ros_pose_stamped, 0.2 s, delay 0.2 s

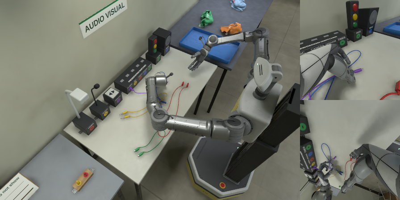R 561 -272 157, 30 95 -8, -3 -8 -100, 104, tips 9 -10 133, 25 112 135, 6 113 135, -11 113 131. L 684 -71 49, -17 -47 -86, -94 34 0, 11, tips 16 -31 123, 18 -71 124, 7 -47 80, -11 -44 71. Base. Camera 168 883 1206, 34 -51 -79, -83 -56 0
right_pose: {position: {x: 0.5614, y: -0.2716, z: 0.1568}, orientation: {x: -0.727, y: 0.114, z: -0.101, w: 0.670}}
right_gripper: {position: 0.1037}
right_thumb: {thumb_x: 0.0088, thumb_y: -0.0100, thumb_z: 0.1331}
right_index: {index_x: 0.0249, index_y: 0.1123, index_z: 0.1349}
right_middle: {middle_x: 0.0065, middle_y: 0.1128, middle_z: 0.1353}
right_ring: {ring_x: -0.0113, ring_y: 0.1132, ring_z: 0.1313}
left_pose: {position: {x: 0.6838, y: -0.0715, z: 0.0493}, orientation: {x: 0.553, y: -0.792, z: 0.150, w: 0.213}}
left_gripper: {position: 0.0113}
left_thumb: {thumb_x: 0.0164, thumb_y: -0.0312, thumb_z: 0.1227}
left_index: {index_x: 0.0181, index_y: -0.0705, index_z: 0.1235}
left_middle: {middle_x: 0.0071, middle_y: -0.0470, middle_z: 0.0802}
left_ring: {ring_x: -0.0108, ring_y: -0.0438, ring_z: 0.0710}
base: {forward: 0.0000, left: 0.0000, turn_left: 0.000}

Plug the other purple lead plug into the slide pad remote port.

right_pose: {position: {x: 0.5614, y: -0.2719, z: 0.1567}, orientation: {x: -0.727, y: 0.114, z: -0.101, w: 0.670}}
right_thumb: {thumb_x: 0.0088, thumb_y: -0.0099, thumb_z: 0.1331}
right_index: {index_x: 0.0249, index_y: 0.1122, index_z: 0.1349}
right_middle: {middle_x: 0.0065, middle_y: 0.1127, middle_z: 0.1354}
right_ring: {ring_x: -0.0114, ring_y: 0.1131, ring_z: 0.1314}
left_pose: {position: {x: 0.6748, y: -0.0962, z: 0.0150}, orientation: {x: 0.553, y: -0.791, z: 0.150, w: 0.217}}
left_gripper: {position: 0.0109}
left_thumb: {thumb_x: 0.0164, thumb_y: -0.0313, thumb_z: 0.1227}
left_index: {index_x: 0.0180, index_y: -0.0697, index_z: 0.1236}
left_middle: {middle_x: 0.0071, middle_y: -0.0471, middle_z: 0.0804}
left_ring: {ring_x: -0.0108, ring_y: -0.0441, ring_z: 0.0702}
base: {forward: 0.0001, left: 0.0000, turn_left: 0.000}
